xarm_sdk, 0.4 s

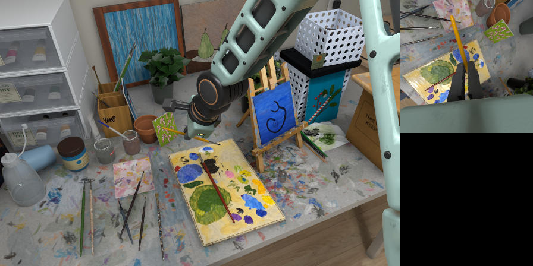R 619 8 198, 47 20 -86, 87 -29 40, 5. Camera 65 189 700, 71 -28 -65, -39 -92 -2
arm.set_servo_cartesian([618.6, 7.8, 197.5, 154.9, -18.0, 79.8])
arm.set_gripper_position(57)

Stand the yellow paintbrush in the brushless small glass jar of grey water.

arm.set_servo_cartesian([663.4, 116.2, 219.0, 143.4, -33.2, 84.5])
arm.set_gripper_position(4)
